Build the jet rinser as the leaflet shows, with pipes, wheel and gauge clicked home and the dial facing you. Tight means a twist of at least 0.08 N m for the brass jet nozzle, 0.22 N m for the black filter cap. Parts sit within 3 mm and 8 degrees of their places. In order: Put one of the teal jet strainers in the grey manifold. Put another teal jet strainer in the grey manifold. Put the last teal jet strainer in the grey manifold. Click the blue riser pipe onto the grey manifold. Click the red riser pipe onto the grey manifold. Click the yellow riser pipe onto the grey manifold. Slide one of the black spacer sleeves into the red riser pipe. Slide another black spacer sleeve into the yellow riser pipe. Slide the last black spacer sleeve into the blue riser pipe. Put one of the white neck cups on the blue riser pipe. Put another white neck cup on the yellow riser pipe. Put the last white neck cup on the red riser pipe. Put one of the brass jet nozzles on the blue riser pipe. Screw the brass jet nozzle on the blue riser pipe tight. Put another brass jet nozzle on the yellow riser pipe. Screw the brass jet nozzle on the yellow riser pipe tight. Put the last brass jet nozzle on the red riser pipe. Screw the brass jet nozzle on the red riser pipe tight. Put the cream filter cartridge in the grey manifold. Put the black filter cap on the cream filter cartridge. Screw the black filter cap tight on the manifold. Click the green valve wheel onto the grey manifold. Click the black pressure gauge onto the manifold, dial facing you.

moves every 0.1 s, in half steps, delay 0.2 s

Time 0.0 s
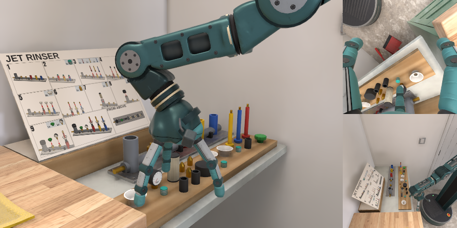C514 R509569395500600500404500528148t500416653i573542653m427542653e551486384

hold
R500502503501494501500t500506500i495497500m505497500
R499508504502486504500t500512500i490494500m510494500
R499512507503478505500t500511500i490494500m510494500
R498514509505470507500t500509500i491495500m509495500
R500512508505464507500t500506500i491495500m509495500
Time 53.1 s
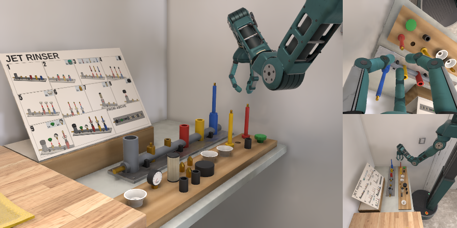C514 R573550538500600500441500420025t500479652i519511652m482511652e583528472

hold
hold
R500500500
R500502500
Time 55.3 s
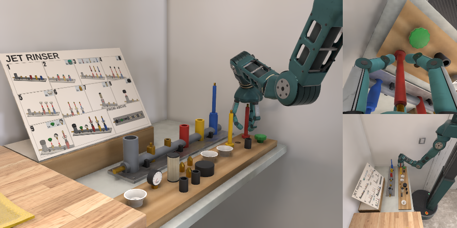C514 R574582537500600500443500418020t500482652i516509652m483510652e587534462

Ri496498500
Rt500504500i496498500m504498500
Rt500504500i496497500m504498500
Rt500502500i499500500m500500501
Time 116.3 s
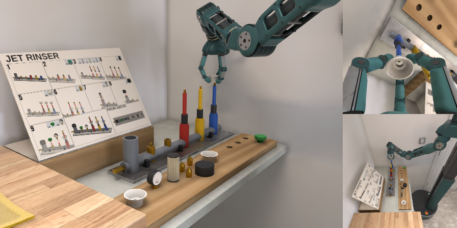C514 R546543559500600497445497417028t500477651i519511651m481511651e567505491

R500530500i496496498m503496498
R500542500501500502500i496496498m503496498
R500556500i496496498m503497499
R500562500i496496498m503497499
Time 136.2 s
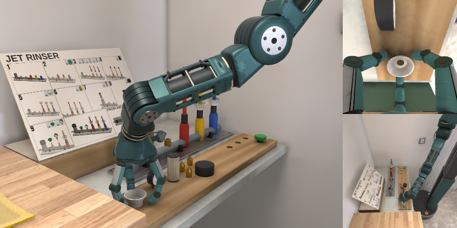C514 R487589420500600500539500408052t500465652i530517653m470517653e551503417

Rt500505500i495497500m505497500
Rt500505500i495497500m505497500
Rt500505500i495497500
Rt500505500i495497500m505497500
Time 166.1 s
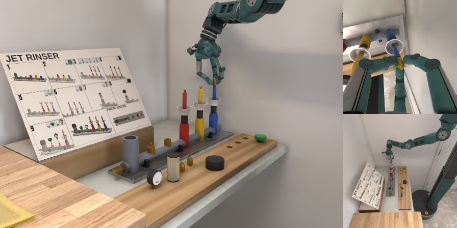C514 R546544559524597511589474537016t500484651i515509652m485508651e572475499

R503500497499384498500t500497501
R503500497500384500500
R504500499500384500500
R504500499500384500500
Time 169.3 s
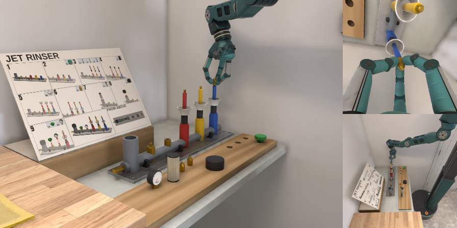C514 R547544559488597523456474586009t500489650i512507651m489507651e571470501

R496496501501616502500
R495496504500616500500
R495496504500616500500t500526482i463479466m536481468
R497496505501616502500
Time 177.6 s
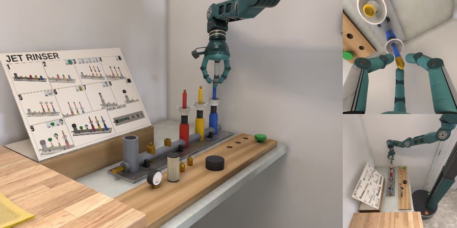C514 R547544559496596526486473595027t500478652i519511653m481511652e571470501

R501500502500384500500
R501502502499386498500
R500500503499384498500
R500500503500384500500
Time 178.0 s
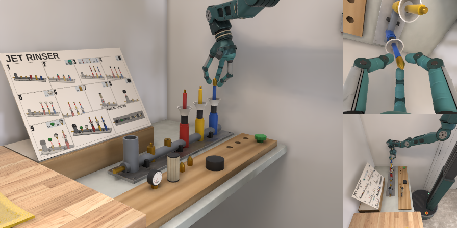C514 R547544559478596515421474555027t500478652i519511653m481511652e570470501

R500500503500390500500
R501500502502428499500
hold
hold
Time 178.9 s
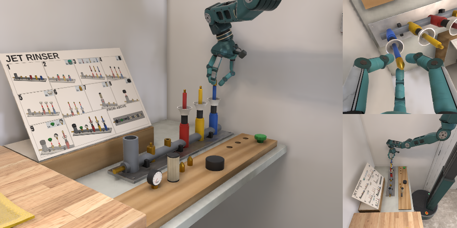C514 R547544559474597497404474489025t500479652i518510653m482510652e570473499

R500498500500502500500t500504500m504498500
R500498500500502500500
R500500500t500506497i491495495m507496496
R500500500498510501500t500510494i485491491m513493492
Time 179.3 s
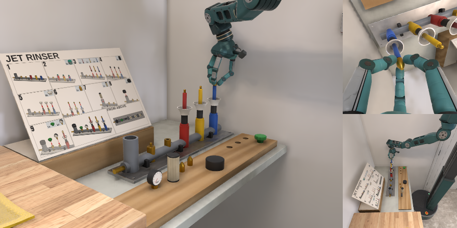C514 R547544559474597497404474490015t500485653i514508653m486508652e570473499

R499500498498544501500t500508495i487493492m511494493
R500498497500582500500t500509496i487492492m512493493
R499498496500606500500t500513493i482489488m516491490
R499498496500614500500t500517490i477487483m521488485
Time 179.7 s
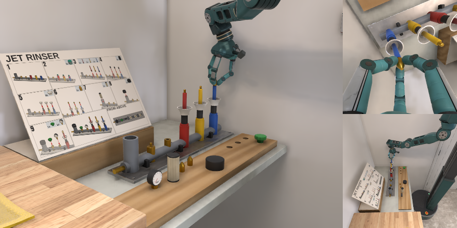C514 R547544559474596500404474502011t500487651i512507652m487507651e570471500

R497498497500616500500t500519489i474485481m524486483
R497498497500616500500t500521487i472484478m526485480
R497498497500616500500t500522486i470483476m528484478
R497498500500616500500
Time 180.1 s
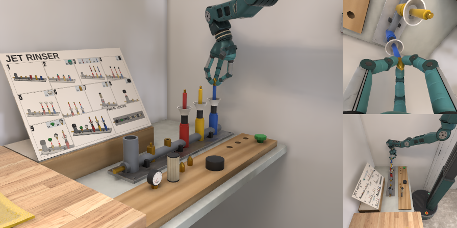C514 R547544559484597520439474575010t500488651i511507652m488507651e570469501

R497498500500616500500
R497496500500616500500t500522486i470482475m529483477
R497498503501616502500
R497498503501616502500t500523486i469482474
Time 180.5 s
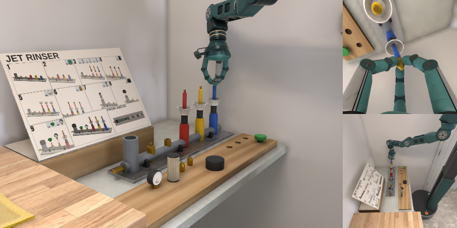C514 R546544559504597526513474596009t500488650i511507652m488507651e571470501

R498496501501616502500
R500498503500616500500
R500498506500618500500
R500496506500608500500
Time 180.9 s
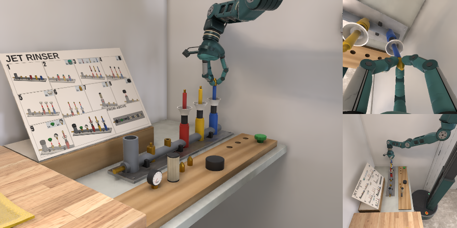C514 R546544559521597515578474556009t500488650i512507652m488507651e572474499

R500496503503570500500
R500496500502530499500
Rt500522486i470483475m528484478
hold
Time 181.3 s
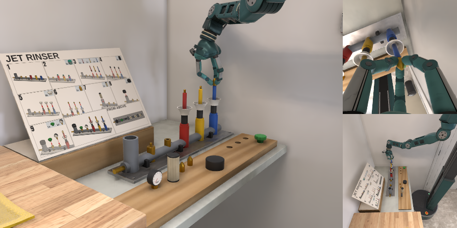C514 R546545559526597500597474500009t500488650i511507652m488507651e572476498

hold
hold
R502494499i469482474m529484477
hold
R502494499
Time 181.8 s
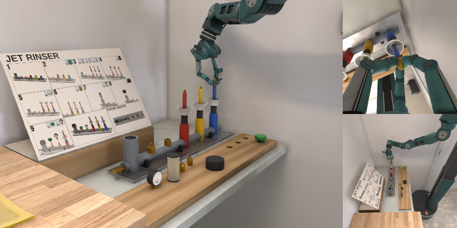C514 R546544559526597500597474500009t500488650i511507652m488507651e572476498

hold
hold
R502494499500498500500t500513493i481489488m517490489
Rt500501499i498499499m502499499
Rt500499500i501500500m499500500
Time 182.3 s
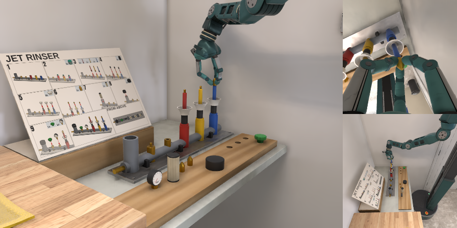C514 R546544559526597500597474500009t500488650i511507652m488507651e573476498

R500494497500492500500t500499500i501501500m499501500
R502496496500454500500t500499499i501501499m499501499
R502500493500414500500t500499499i502501499m498501499
R503500495500392500500t500495500i505503499m496503500
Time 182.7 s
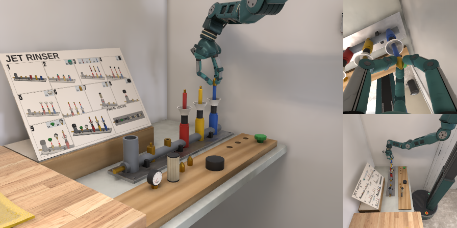C514 R546543559526597502596474505015t500485651i514508652m486508651e573476498

R503500495500386500500t500493501i505503500m496502501
R505500496500386500500i504502501m497502502
R505502496499384498500t500497501
R503500497499384498500m499501501
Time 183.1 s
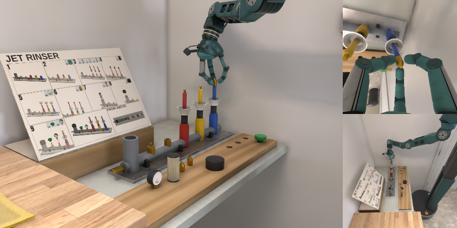C514 R546543559520596518574474562023t500480651i517510651m483510651e572474499

R502498499500384500500
R503500497500384500500
R504500499500384500500
R503500500499384498500
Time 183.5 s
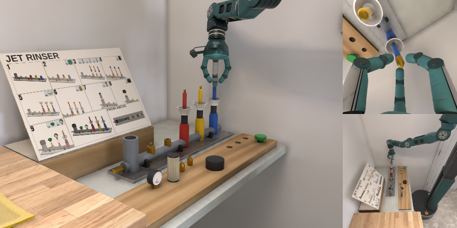C514 R547544559501596526505473596028t500477652i519511652m481511652e571471500

R503500503500386500500
R500498503500384500500
R501500502500384500500
R500500503500384500500
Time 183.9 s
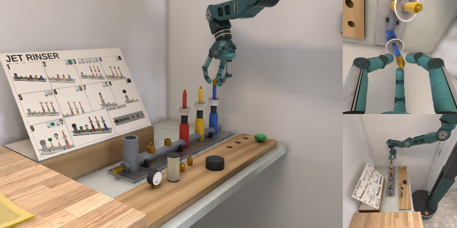C514 R547544559479596517427473563028t500477652i519511652m481511652e571471500

R500502503502392499500
R500500503502428499500
hold
hold
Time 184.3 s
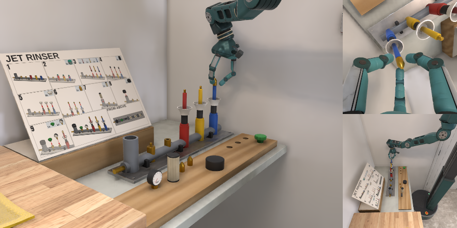C514 R547544559474596498404474494028t500477652i519511652m481511652e571473499

hold
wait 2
R500502500
R497504500
hold
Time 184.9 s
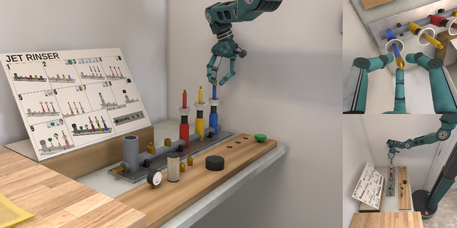C514 R547544559474597497404474489028t500477652i519511652m481511652e571474499

hold
hold
Rt500504500i496498500m504498500
hold
R500500500500502500500t500504500i496497500m504497500
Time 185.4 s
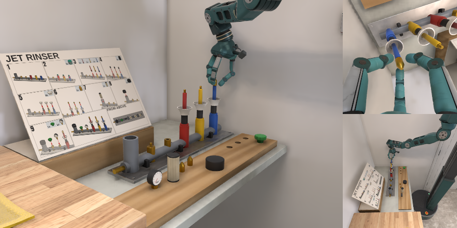C514 R547544559474596497404474489028t500477652i519511652m481511652e570473499

Rt500504500i496497500m505497500
R500500500500502500500t500504500i496498500
R500498500500502500500t500502500i499499500m501500500
Rt500507497i490494494m510494494
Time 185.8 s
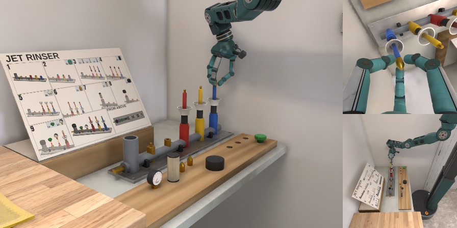C514 R547544559474596497404474490016t500483652i514508653m486508653e570473499

R502500499500510500500t500513493i482490488m519489488
R502500499500544500500t500511494i484491490m516491490
R502498496500582500500t500513493i481489488m520489487
R500498494500606500500t500515492i479488486m522487485
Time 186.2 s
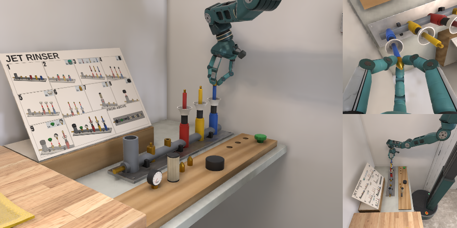C514 R547544559474597499404474496011t500486651i512507651m488507652e570473499

R499498496498614501500t500517490i477487483m524486482
R499498496498616501500t500519488i474485480m527484479
R499498496500616500500t500521487i472484478m530483476
R497498497500616500500t500523485i469482475m532482473
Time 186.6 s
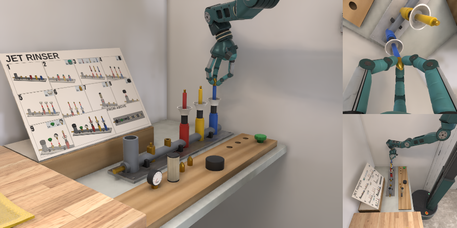C514 R546544559479596517426474561010t500487651i511507651m488507652e570470501

R497498497500616500500t500524484i468482472m533481470
R496496498498614501500
R497496500501616502500t500524484i467481472m534480470
R497496500501616502500t500525483i467481470m535480468
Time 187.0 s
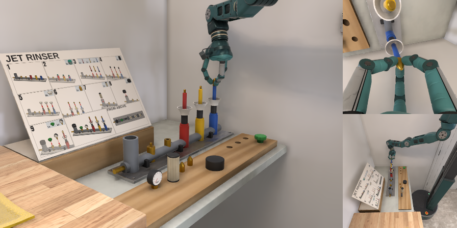C514 R546545559499597526493474596009t500487650i511506651m489507651e571469501

R497496500501616502500i466481470
R496496501500616500500
R497496503500616500500
R497496503503618500500
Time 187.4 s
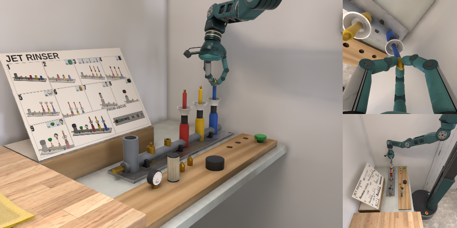C514 R546545559518597519565474571009t500487650i511506651m489506651e572472500

R498496504503610500500
R498496501503572500500
hold
hold
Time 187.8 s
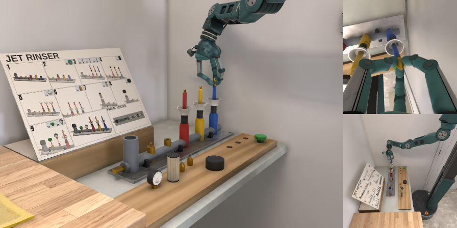C514 R546545559526597500596474506009t500487650i511506651m489506651e573475499

R497496500
R497496500502500499500
hold
hold
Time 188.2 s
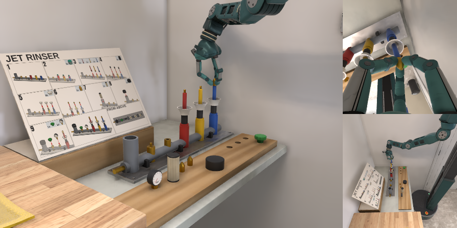C514 R546545559526597499597474500009t500487650i511506651m489506651e573475498

Rt500520488i473484478m528484477
R499496498502498499500t500507496i490494494m511494494
R499496498502496499500t500499500i501500500m499500500
R499496498502490499500t500499500
R499498498502454499500t500499500i501500500m499501500
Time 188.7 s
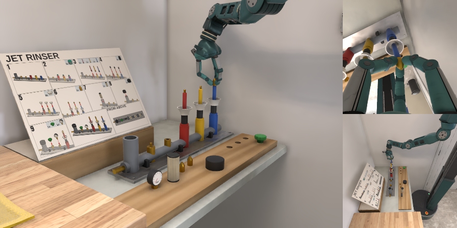C514 R546545559526597500597474500011t500486650i512507651m488507652e573476498

R500498497502414499500t500498499i501500499m499501499
R502498496503390500500t500495500i504502499m495503499
R505500496500386500500t500493501i505503500m493504500
R505502496500386500500t500495502i505503501
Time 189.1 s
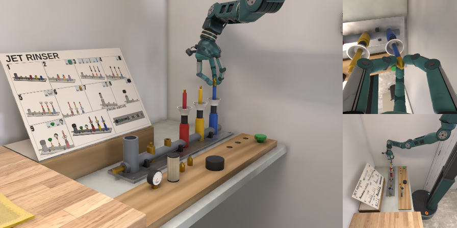C514 R546544559523596513585474546017t500483650i515509651m486508652e572475499

R504498499500384500500m497502501
R504500499500384500500t500499501
R504498499499384498500
R504500499499384498500
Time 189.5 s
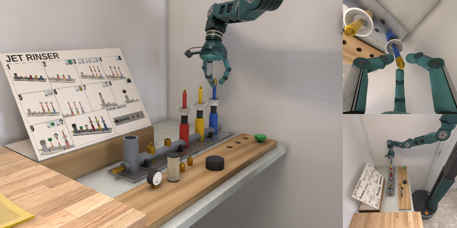C514 R546544559506596526524473593028t500478652i520511652m480512652e572472500

R503500500500384500500
R503500500500386500500
R503500500500384500500
R501500502500384500500
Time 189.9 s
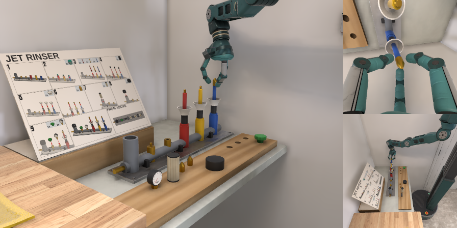C514 R547544559486596522449473582029t500478652i520511652m480512652e571470501

R500500503500384500500
R498500504502384499500
R500498506502390499500
R501500502500430497500
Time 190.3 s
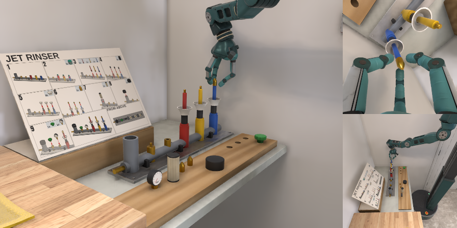C514 R547544559474596505406473519029t500477652i520511652m480512652e571471500

R500500500499472498500
R499502498500496500500
hold
hold
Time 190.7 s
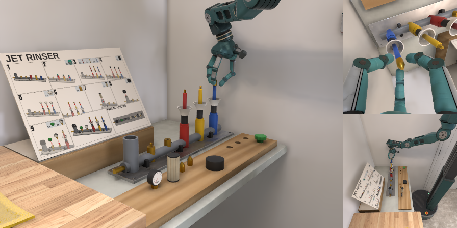C514 R547544559474597497404474489029t500477652i520511652m480512652e570472500

Rt500502500i498499500m502499500
Rt500504500i496498500m504498500
R500500500500502500500
Rt500504500i496498500m504498500
R500498500500502500500t500504500i496498500m504498500
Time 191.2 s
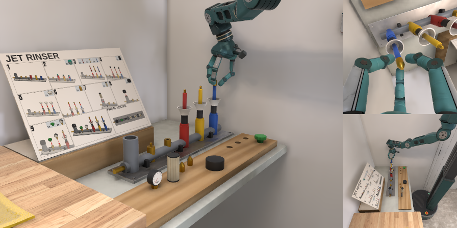C514 R547544559474597497404474489024t500480652i518510652m482510652e570472499

R499498498500502500500t500504500i496498500m504498500
R499500498500502500500t500502499i496498498m504497498
R500500500500510500500t500513493i483490489m517490489
R499500498500544500500t500518490i476486484m524486483
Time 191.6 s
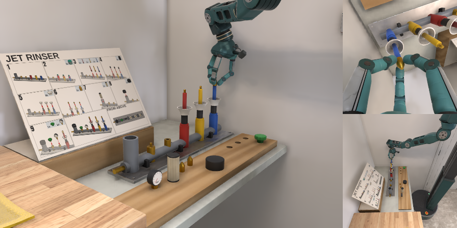C514 R547544559474597497404474491014t500485652i514508652m486508653e570473499

R500500497500582500500t500519489i475486482m526485481
R499498496500606500500t500520488i473484480m528484479
R499498496500614500500t500521487i471484478m530483477
R497498497500616500500t500524484i468482473m533481472
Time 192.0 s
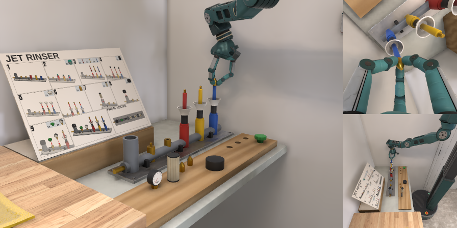C514 R547545559476597510411474536010t500488650i511507651m488507651e570470500

R497498497501616502500t500527481i465480468m536479467
R497496497501616502500t500528480i464479466m538478464
R497496500500616500500
R498496501500616500500t500527481
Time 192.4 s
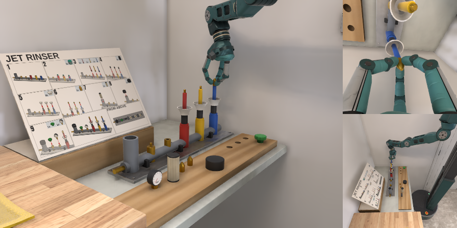C514 R546545558490596525465474590009t500489649i511506650m488507651e571471500

R498496501500616500500
R498496501501616502500
R498496501501616502500
R500496503501616502500
